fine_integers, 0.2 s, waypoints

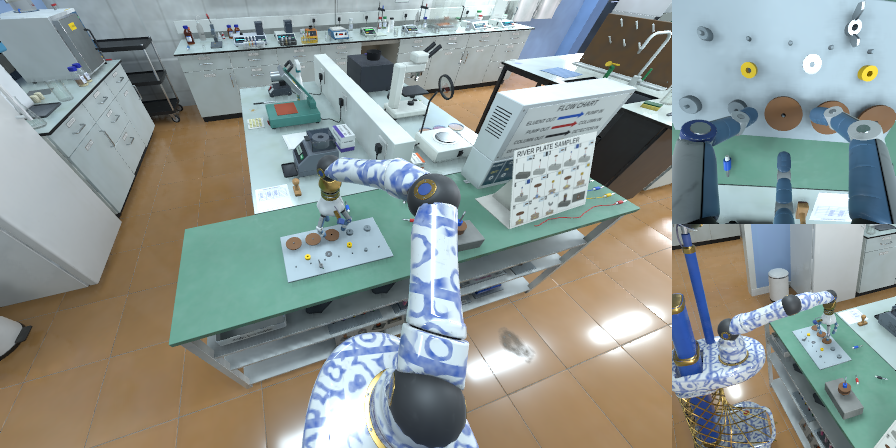R 610 99 70, 0 -1 -100, 25 97 0, 67, tips 0 -42 147, 36 21 147, -36 21 147. Base. Camera 19 143 731, 67 -7 -74, -10 -99 0
61021,9923,6980,3939,31126,-87,6730,0,-4182,14668,3596,2073,14673,-3602,2086,14663,0,0,0

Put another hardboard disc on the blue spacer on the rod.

61021,9828,5552,3939,31126,-89,6758,0,-4156,14667,3623,2093,14678,-3583,2060,14676,-2,19,0
